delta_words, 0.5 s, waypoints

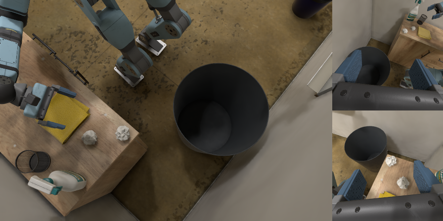R -308 709 167, 82 53 -21, -20 -6 -98, 94. L 314 554 516, -45 44 -78, -88 -7 47, 94. Camera 1758, 0 97 23, 100 0 0

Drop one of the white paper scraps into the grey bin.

R left 17 down 98 near 10 tipaway 7 cw 31 tipleft 5 L right 0
